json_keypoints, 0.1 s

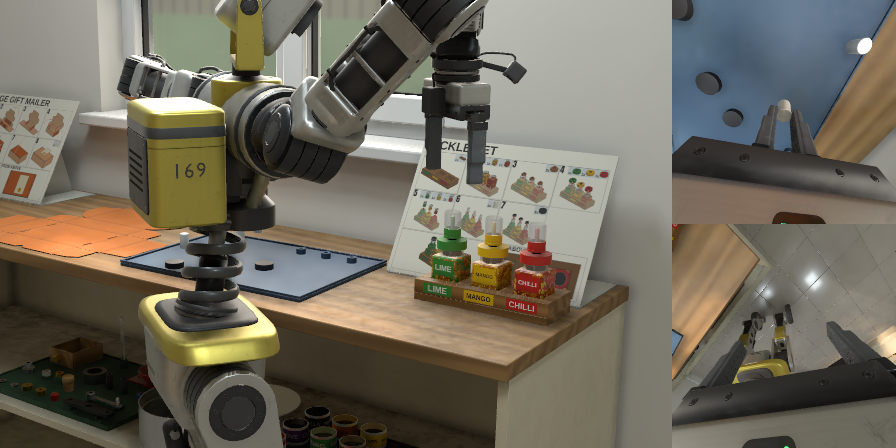R 279 -197 1180, 0 0 -100, 0 -100 0, 110. L 249 612 947, 0 0 -100, 76 65 0, 19. Base. Camera -405 -1454 1427, 37 90 -23, 93 -37 1
{"right": {"points": [278.8, -196.8, 1299.6, 279.1, -131.7, 1179.6, 278.9, -261.7, 1179.5]}, "left": {"points": [249.4, 611.6, 1067.4, 263.9, 624.6, 947.5, 234.3, 599.5, 947.4]}, "base": [0.0, 0.0, 0.000]}

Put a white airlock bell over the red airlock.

{"right": {"points": [279.0, -197.0, 1299.5, 279.2, -131.8, 1179.6, 279.0, -261.8, 1179.4]}, "left": {"points": [282.0, 560.9, 1087.9, 295.3, 572.6, 967.9, 268.2, 549.5, 967.9]}, "base": [-0.1, 0.0, 0.000]}
